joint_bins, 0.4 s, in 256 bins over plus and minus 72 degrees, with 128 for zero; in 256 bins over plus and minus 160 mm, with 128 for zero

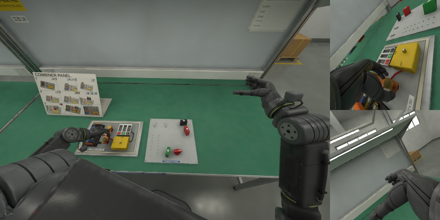R joints 23 24 -10 130 32 -60 85, 539 -107 1281, 42 87 -26, 91 -41 9, 81, tips 13 -10 103, 18 89 104, 3 90 105, -11 90 102, -24 88 86. L joints -47 40 33 105 76 -46 -42, 279 474 909, 0 0 -100, -96 27 0, 39, tips 13 -13 105, 20 -64 106, 6 -64 105, -9 -34 55, -18 -33 50. Torso joints 883. Base. Camera 124 30 1548, 59 23 -77, 37 -93 0

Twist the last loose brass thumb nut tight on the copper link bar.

128 128 128 128 128 128 128 255 128 128 128 128 128 128 128 128 128 128 128 128 128 128 128 125 129 133 134 125 125 137 118 128 128 128 128 128 128 128 128 128 128 128 128 128 128 128 128 128 128 128
